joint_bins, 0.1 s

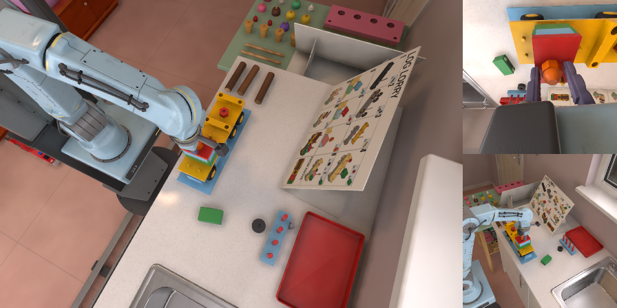R joints 9 11 17 109 -23 71 158, 472 35 157, -1 0 -100, -19 98 0, 35. Torso joints 483. Base. Camera 709 -151 769, -21 32 -92, 90 42 -6

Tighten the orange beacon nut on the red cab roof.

131 130 133 126 127 129 90 123 128 128 128 128
